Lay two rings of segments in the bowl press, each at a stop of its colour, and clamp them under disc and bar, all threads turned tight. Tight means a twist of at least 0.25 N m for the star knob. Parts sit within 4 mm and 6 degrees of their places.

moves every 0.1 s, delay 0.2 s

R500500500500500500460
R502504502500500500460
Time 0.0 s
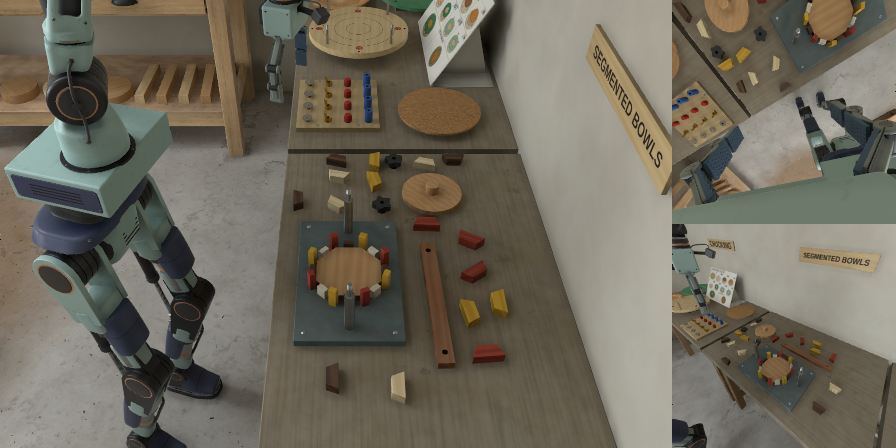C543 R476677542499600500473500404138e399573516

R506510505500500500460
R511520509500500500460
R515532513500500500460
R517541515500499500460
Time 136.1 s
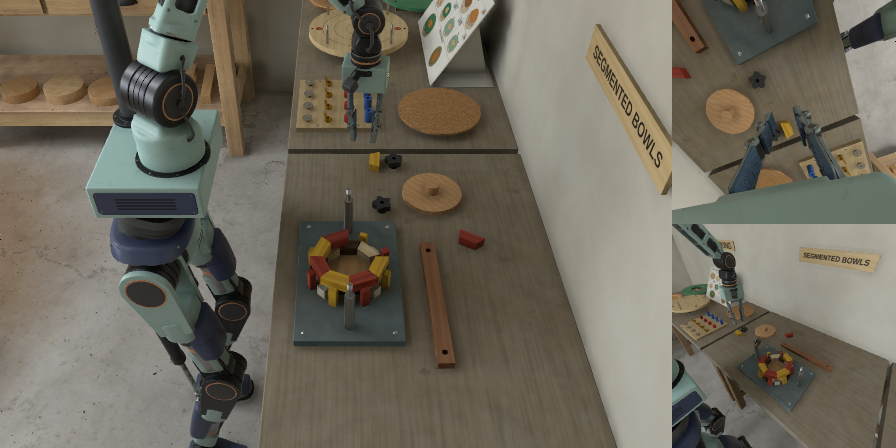C543 R516716555500600499401500515034e452585543

R515533541501495499500
R511541529501496499500
R507544518501497499500
R504538508
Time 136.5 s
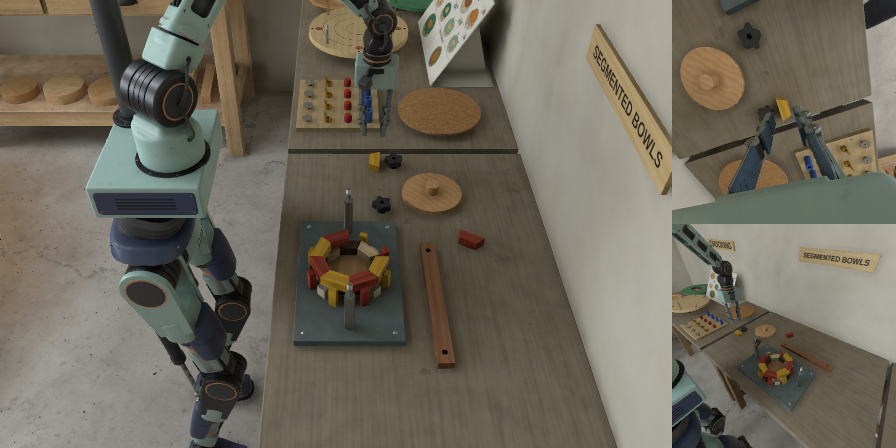C543 R523728574499600500400499507034e460596555

R502527502
R501515499
R500508499
R499503500500500500500
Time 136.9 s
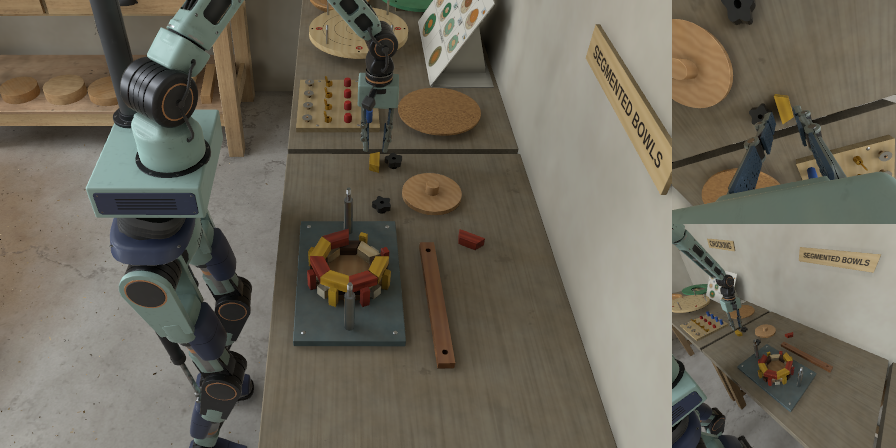C543 R524743577500600500400500505034e467607561

hold
hold
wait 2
R500501495
R499504490
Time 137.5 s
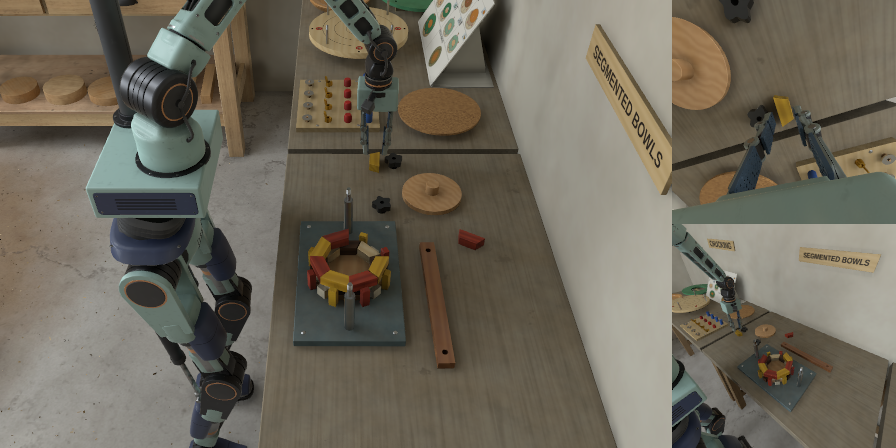C543 R524744577500600500400500505034e468608562

R499509489
R499513491
R499515495
R500514499
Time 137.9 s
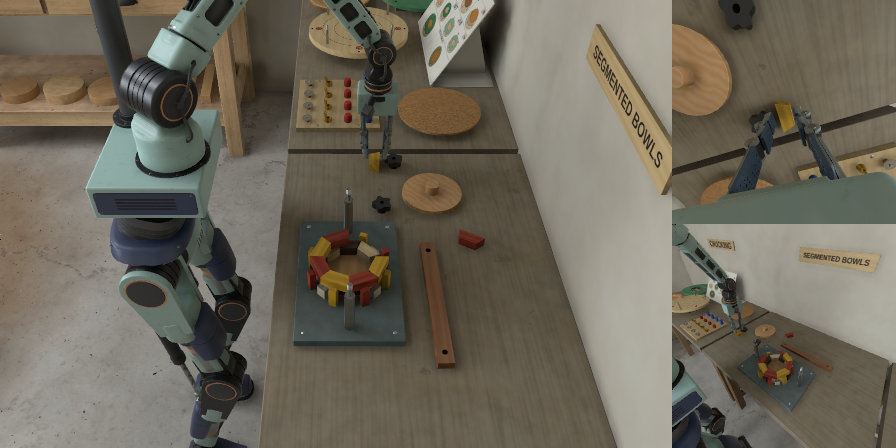C543 R524746574500600500400500505034e469608561

R500510501
R500506500
hold
hold
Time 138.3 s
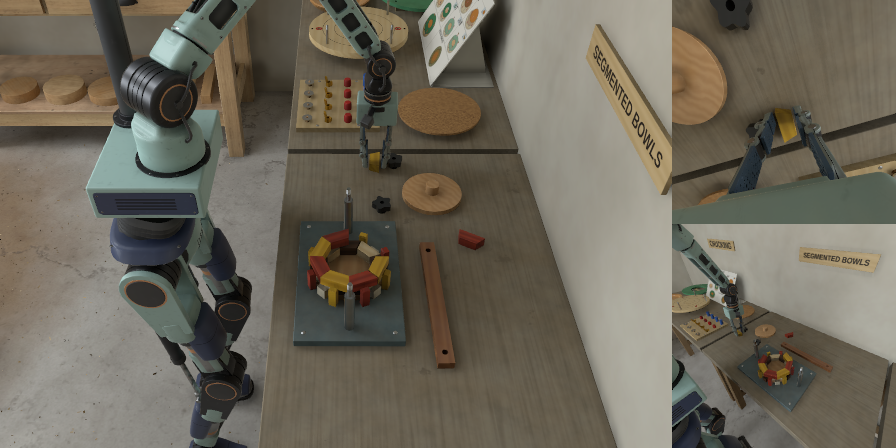C543 R523751573500600500400500505034e472611561

R500500500500500500480
hold
hold
hold
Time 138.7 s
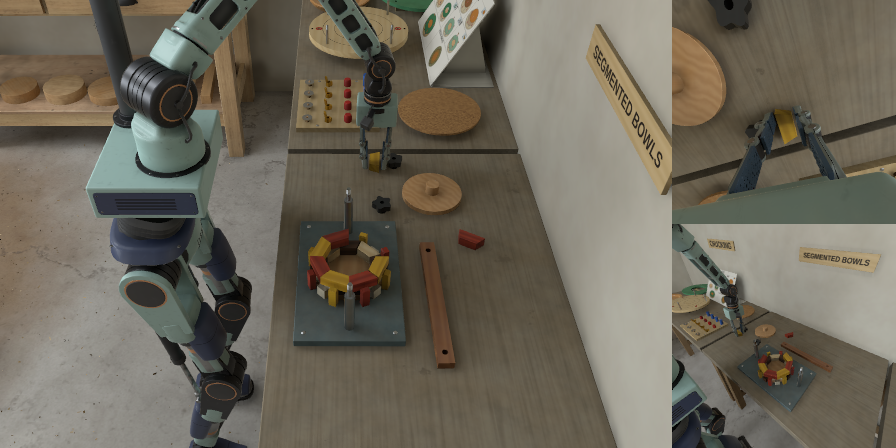C543 R523752573500600500400500505033e472611561

hold
hold
R500492500
R500482499
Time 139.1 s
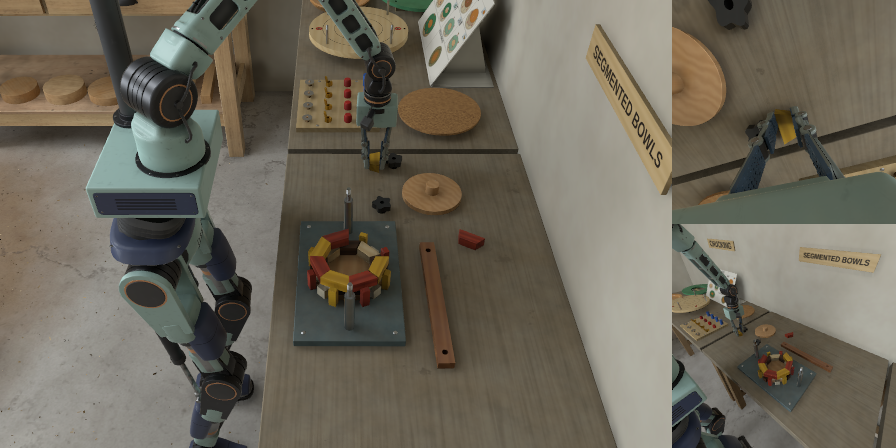C543 R523752573500600500400500505025e472612561

R502471495500497500500
R504465489500494500500
R505467480500489500500
R505472471500485500500
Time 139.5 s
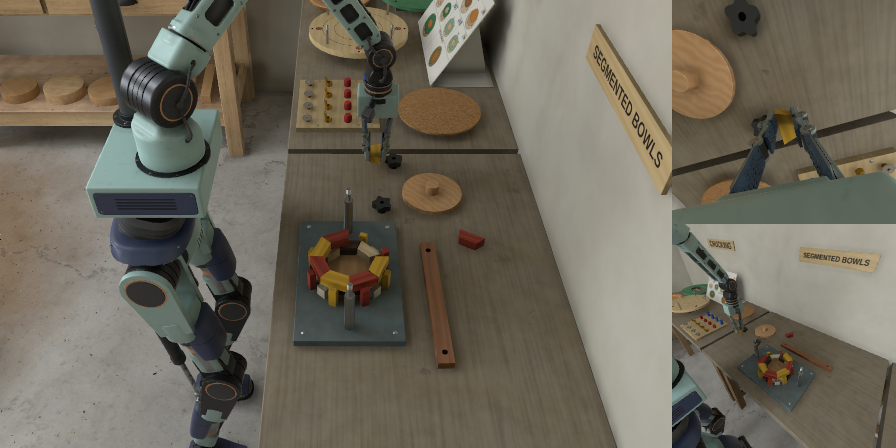C543 R524743571500600500400500502025e469607559

R506478465500483500500
R505483460499482500500
R503486458499481500500
R501488458499481500500
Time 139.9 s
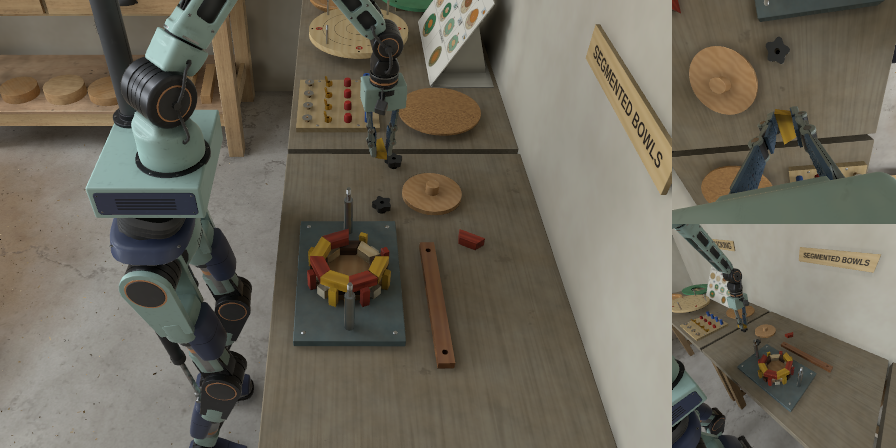C543 R527732559501600501402501480025e468597549

R500489457499481500500
R499491456500481500500
R498493457500481501500
R497494457499481501500
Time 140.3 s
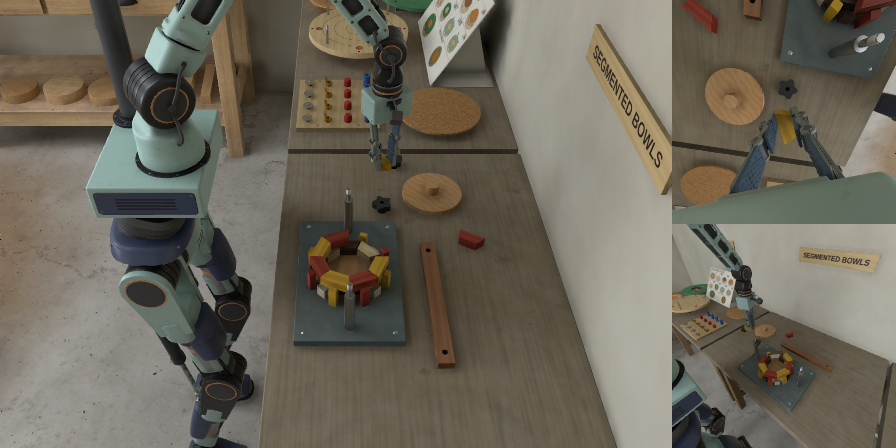C543 R527726540501600500412501453025e468591537

R495494458499482500500
R494495457499482500500
R493496457500481500500
R492498457500481500500
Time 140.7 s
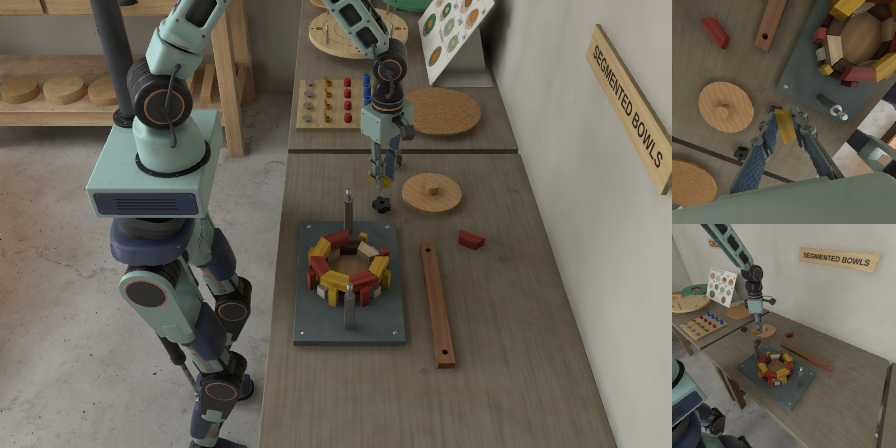C543 R526724521500600500428500430025e468587525

R490499458499482500500
R488501459499482500500
R487505463499486500500
R488509467499490500500
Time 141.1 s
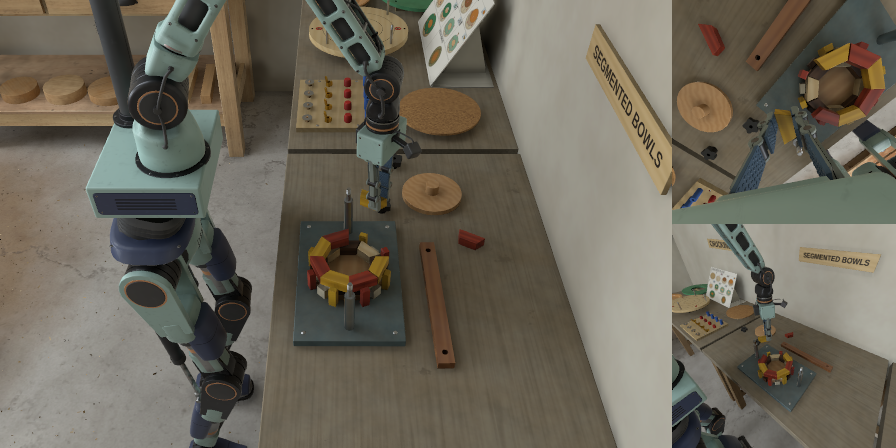C543 R522723503500600500451500413025e467585513

R491513480
R496515492500498500500
R499512498
R500506500
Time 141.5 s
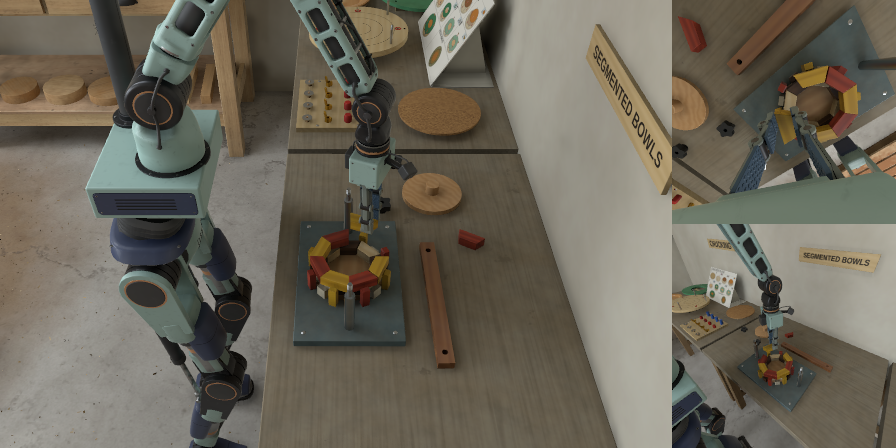C543 R518727492500600500462500408025e468585506

R500502500
hold
R500501500
hold
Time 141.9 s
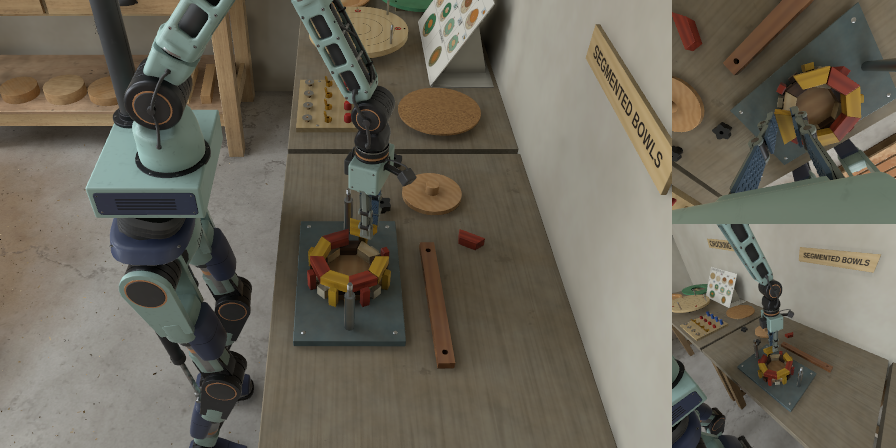C543 R518730491500600500462500407025e470587505

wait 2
R499504501
R498509501
R499512500
R499512499
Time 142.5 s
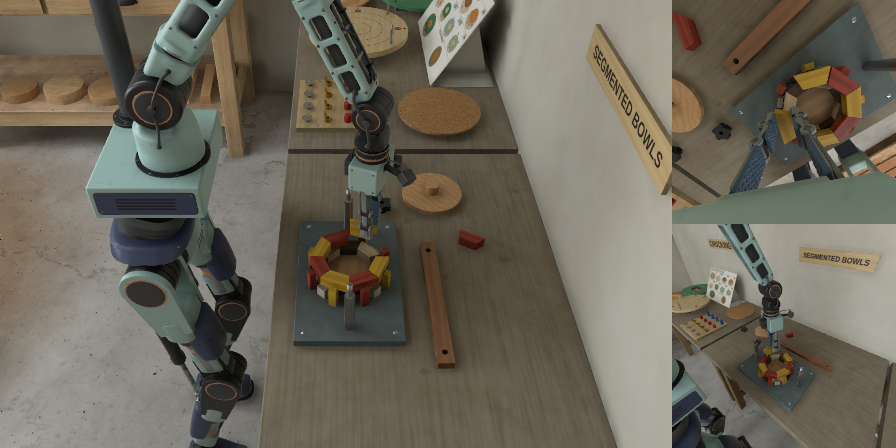C543 R517731492500600500462500407025e471587505

R499511500
R500510501
R500507501
R500504500
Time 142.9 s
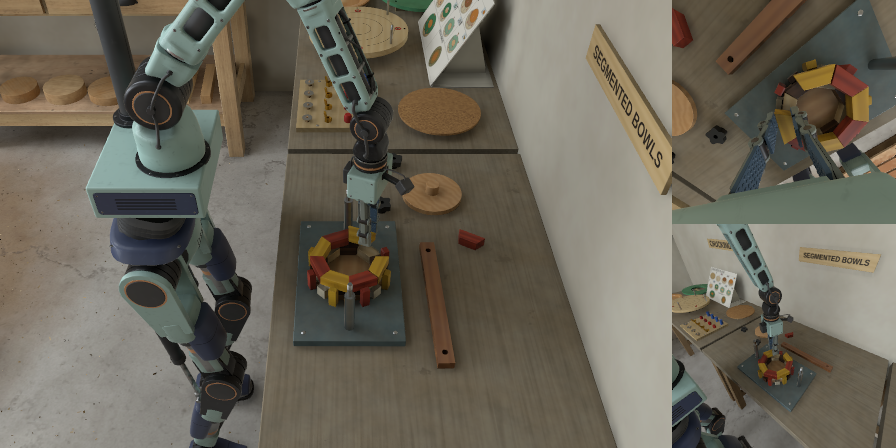C543 R517736491500600500462500407025e474590504

R500502500
hold
hold
R500500500500500500516
hold
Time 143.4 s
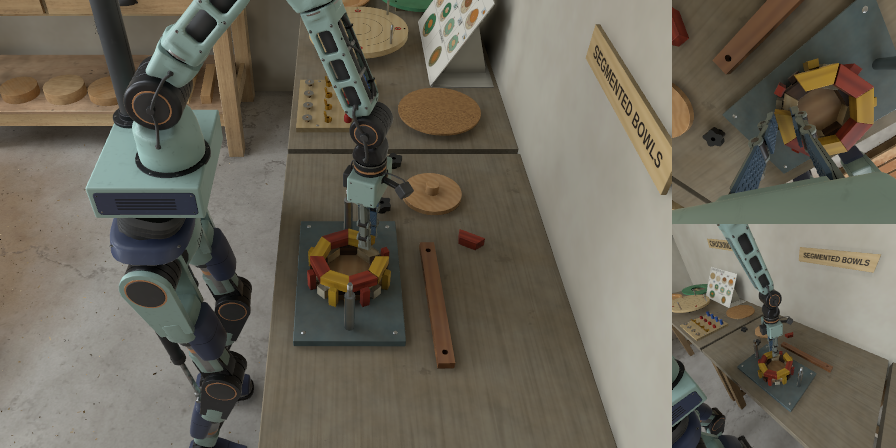C543 R517738492500600500463500407025e476591504

hold
hold
hold
hold
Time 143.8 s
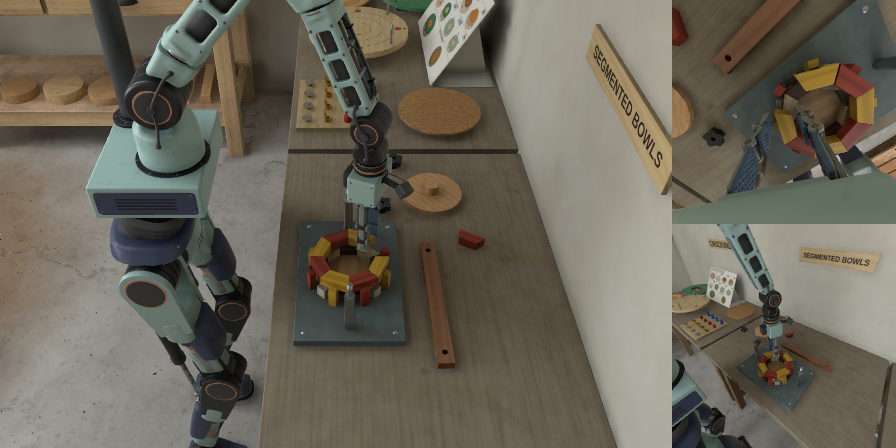C543 R517738492500600500463500407041e476591504

R500492500
R502485501
R510482503
R521485506500501500500
R536491509500502500500
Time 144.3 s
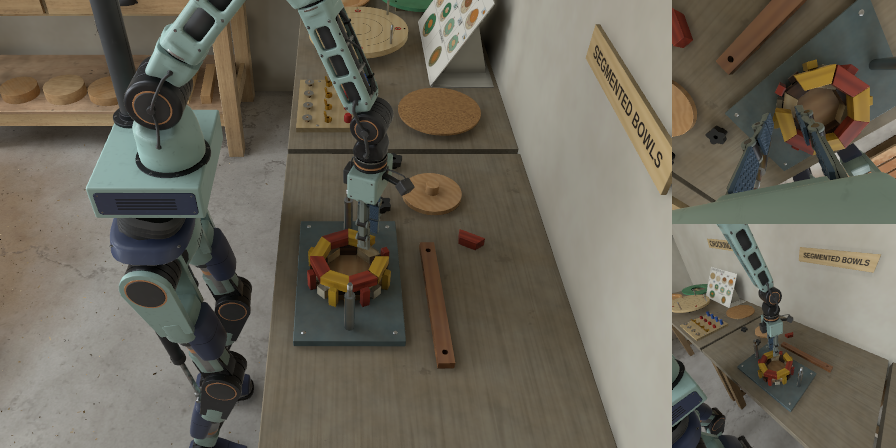C543 R517735492500600500462500407041e474589504

R547497511500503501500
R552501513500503500500
R553503514500504500500
R553505514500504499500
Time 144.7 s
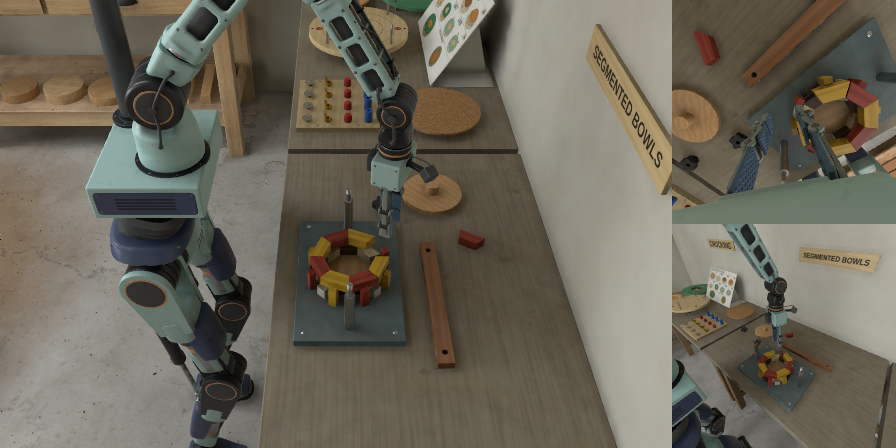C543 R531730495500600500460500408041e477592508

R554507513500504499500
R552509513501504499500
R551511513501503499500
R545514511500503499500
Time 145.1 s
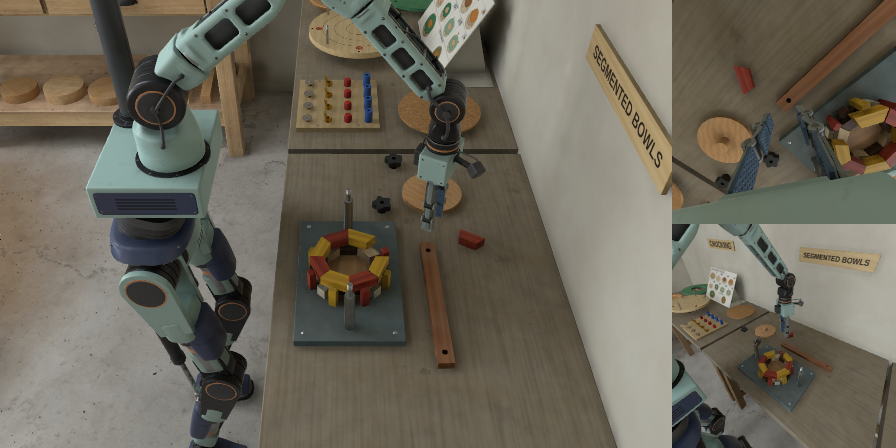C543 R555733502499600499455499411041e489605512

R536517509
R520518505500501498500
R508517501
R502512500
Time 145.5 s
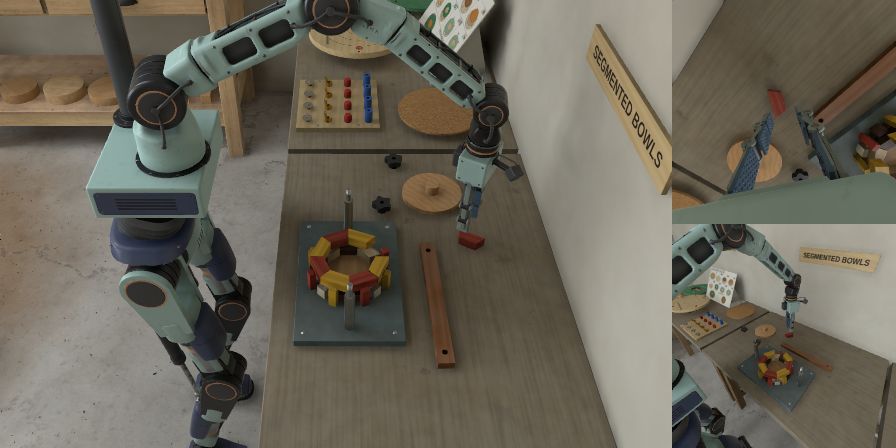C543 R574739507499600500451499413041e500622514

R501507500
R500503500
hold
R500500500
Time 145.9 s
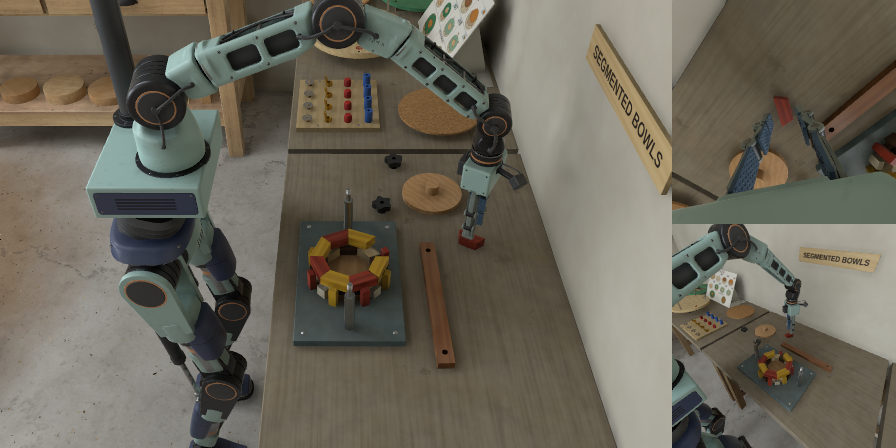C543 R576744507500600500450500413041e502626514

hold
R500501500
hold
hold
hold
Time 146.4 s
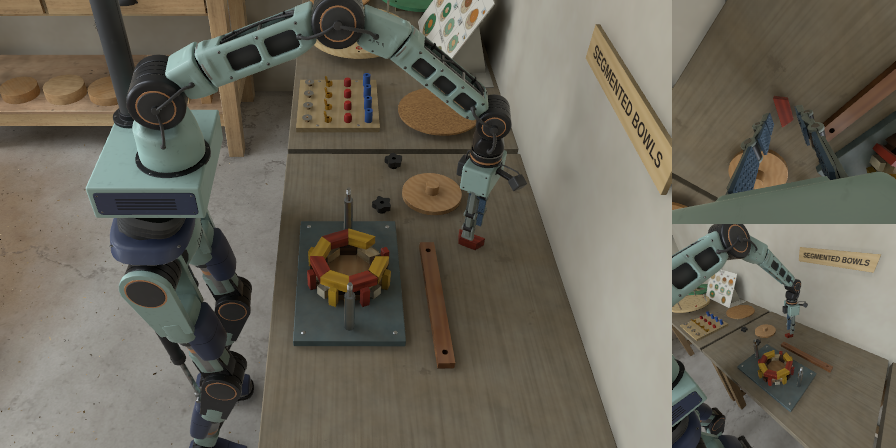C543 R576745507500600500450500413041e502626514

R500506500
R500512501
R500517501
R500516501
R499512500
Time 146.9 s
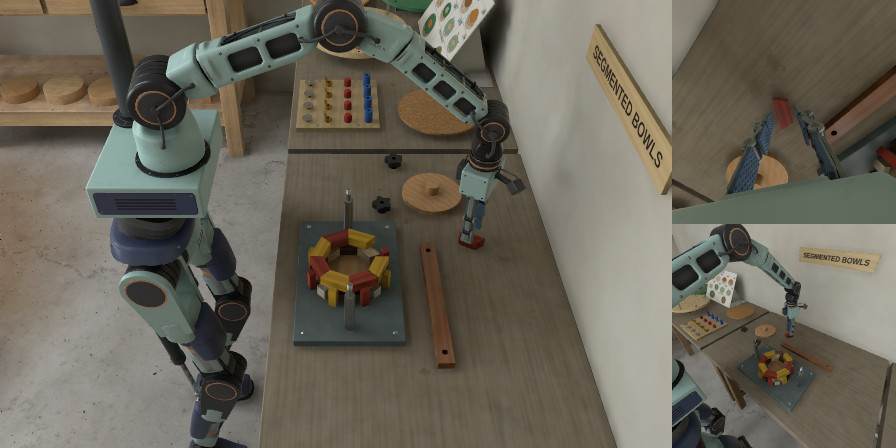C543 R576748507500600500450500413041e503628514

R500506500
hold
R501501500
R500500500500500500473
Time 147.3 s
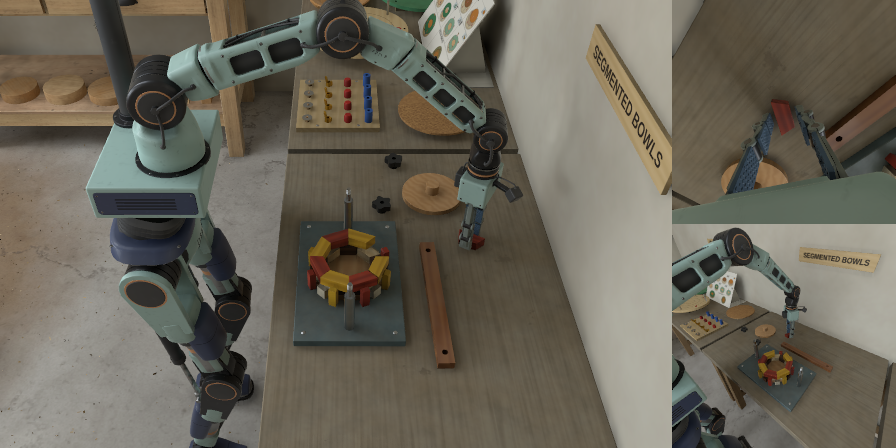C543 R575753508500600500451500413041e504631514

R500500500
R500500500
hold
hold
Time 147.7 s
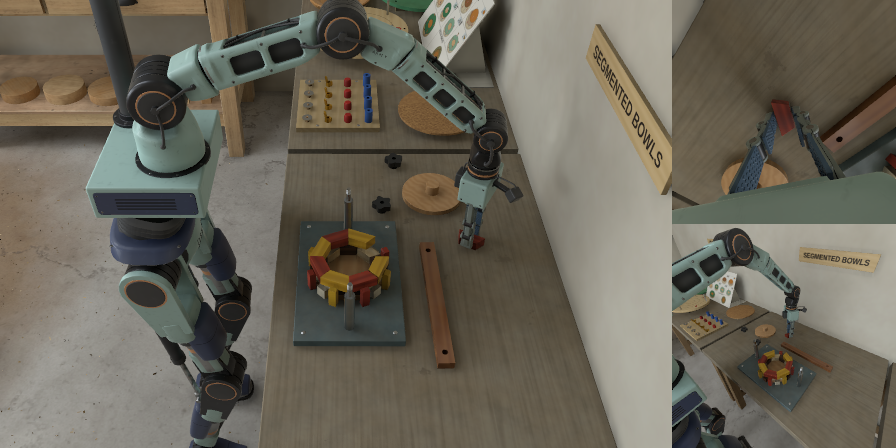C543 R576753508500600500451500413026e504631514

hold
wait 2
R500493500
R499484500
R497472499500503500500
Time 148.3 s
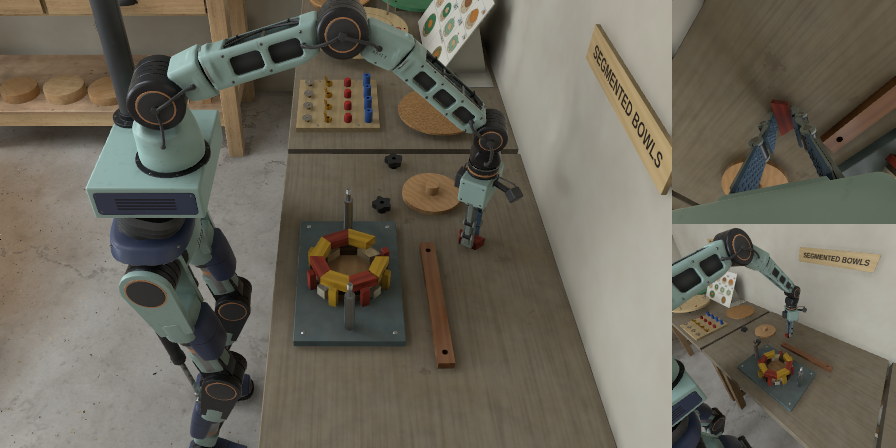C543 R575752508500600500450500413025e504631514

R492464497500506501500
R482461493500510501500
R472464489500513500500
R463471485500514500500
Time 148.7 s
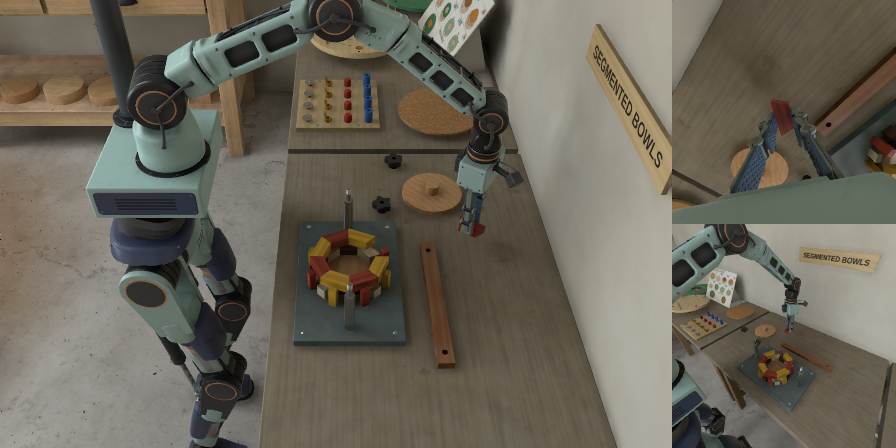C543 R573740507500600500445500416025e501623514

R458477483500515501500
R456483482500515502500
R456487482500515501500
R454490481500515501500
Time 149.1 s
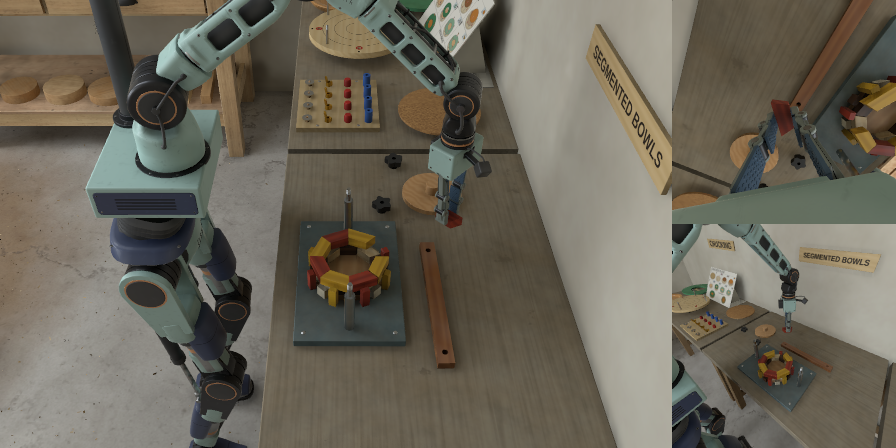C543 R554727499501600500426500432025e487602514

R453492481500515501500
R455495481500514501500
R456499482500514501500
R463505485500510501500
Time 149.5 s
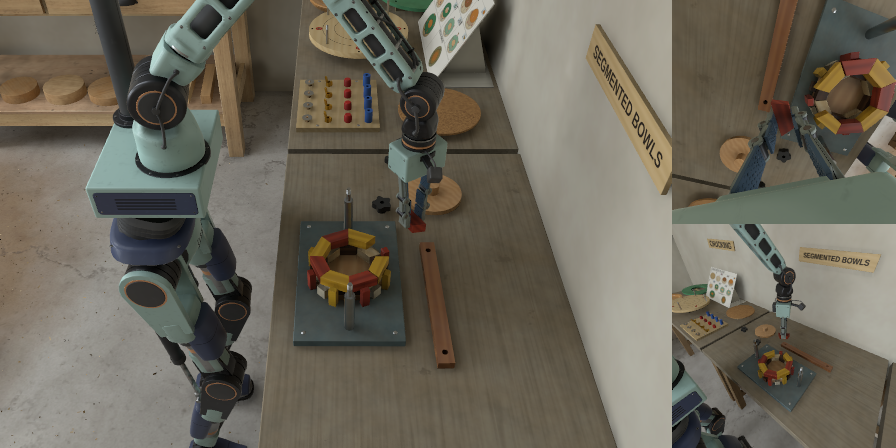C543 R537723491501600500414501448025e478593512

R473510489500506501500
R486514493500503501500
R495515497
R499511500
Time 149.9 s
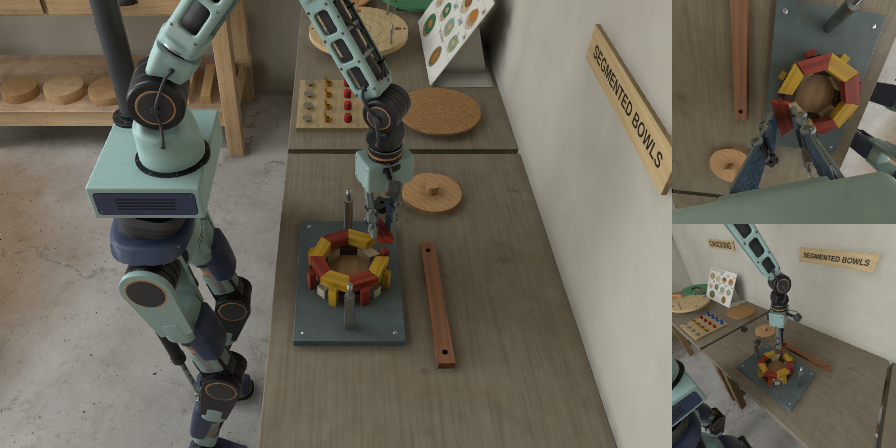C543 R523726485501600500408500460025e472588509

R500506501
hold
R500501500
hold
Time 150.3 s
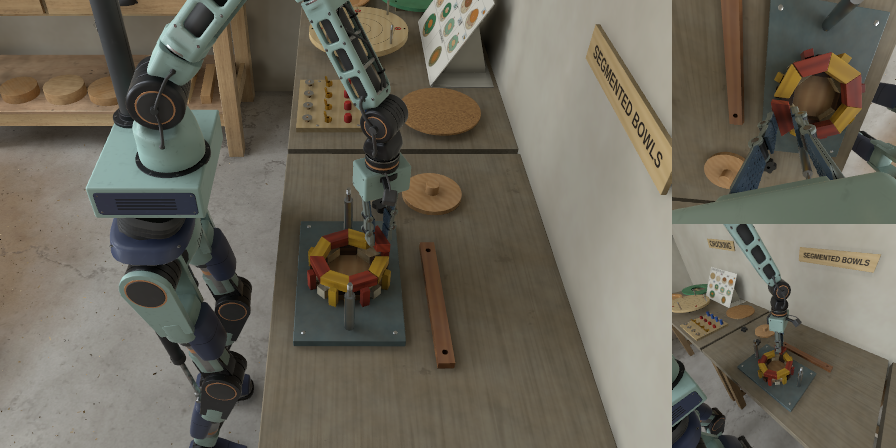C543 R522730485500600500408500460025e474590508

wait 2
R500504500
R500509500
R499512499
R498512499
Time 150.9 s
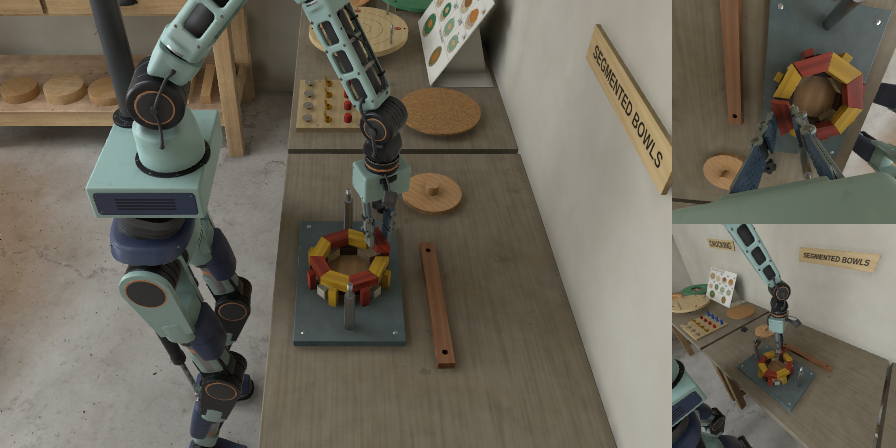C543 R522732485500600500408500460025e476591508

R498511499
R500510500
R501507501
R501504500
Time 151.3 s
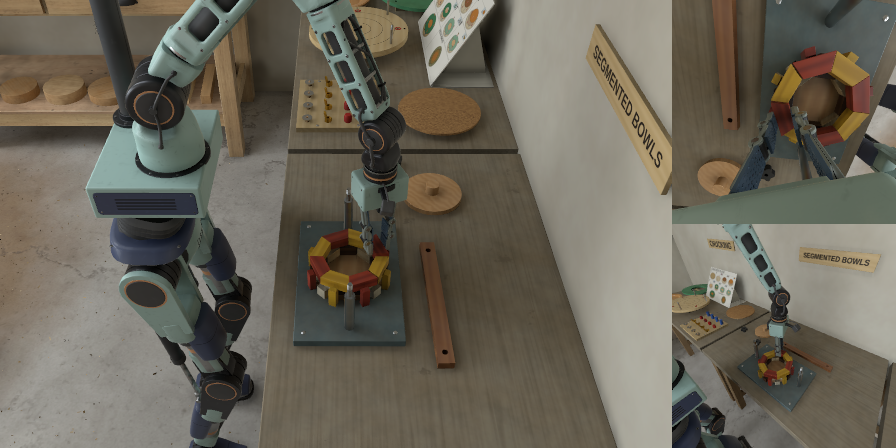C543 R521737485500600500408500460025e478593507

hold
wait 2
R500500500500500500516
hold
hold
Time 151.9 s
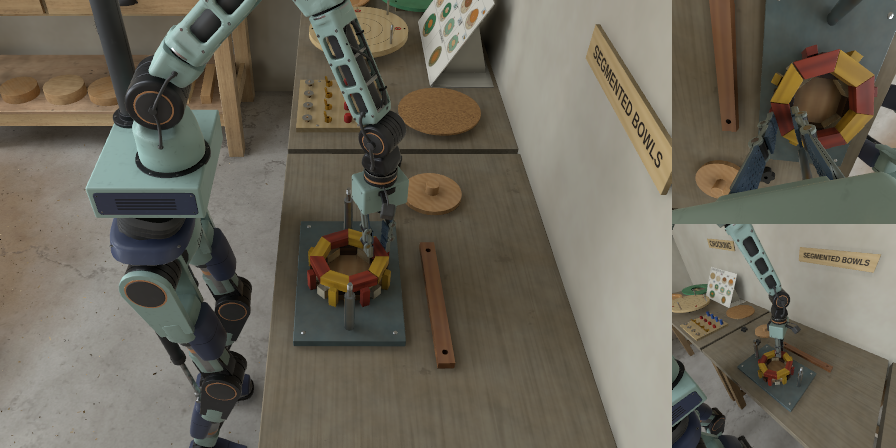C543 R521738485500600500408500460025e479594507

hold
hold
hold
hold
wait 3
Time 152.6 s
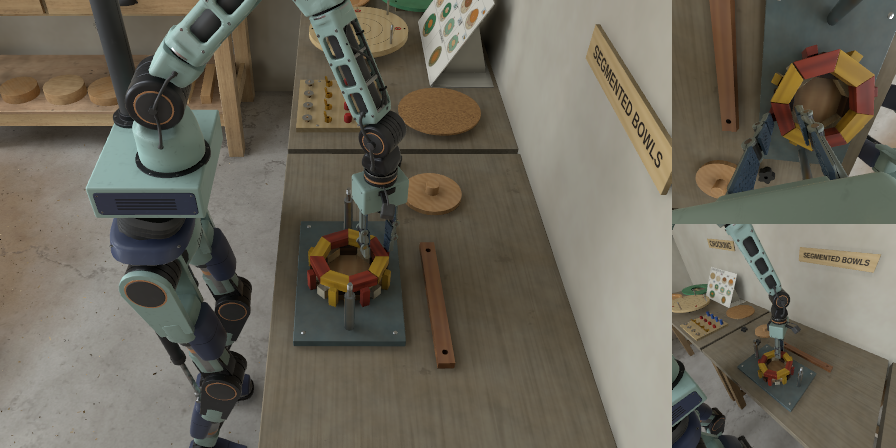C543 R522738485500600500408500460041e479594507

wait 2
R500493500
R501485502500500500511
R505482510
R511484519500498500500
R520488531500495500500
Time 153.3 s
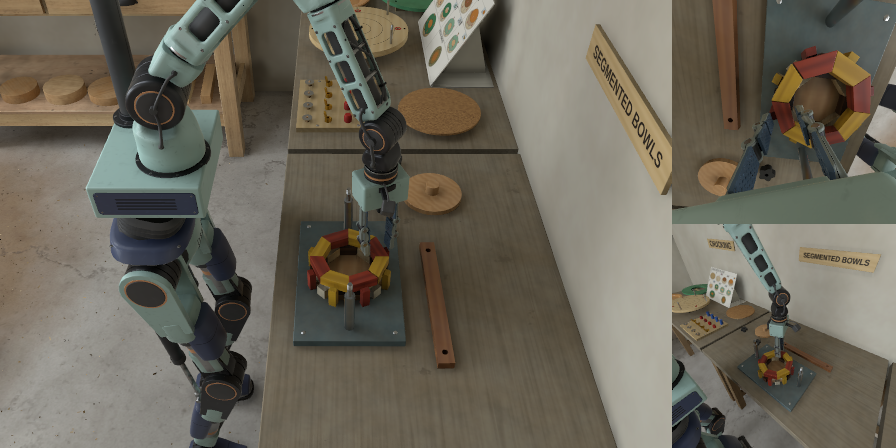C543 R522735485500600500408500460042e477592507

R525492541500492500500
R527496546500491500500
R528498547500491500500
R528501546500491500500
